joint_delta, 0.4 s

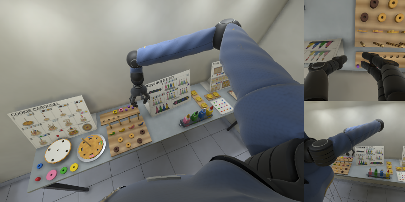R joints 90 29 -107 108 -74 -6 74, 698 -79 182, 2 -1 -100, -7 100 -1, 40, tips 0 -32 177, 15 31 178, -15 30 179. Torso joints 869. Base. Head -15 50. Camera 140 -18 880, 61 -17 -77, -26 -97 0

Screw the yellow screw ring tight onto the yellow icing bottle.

R489382478382543519246501t500500500i500500500m500500500 T506 B500500500 E501500
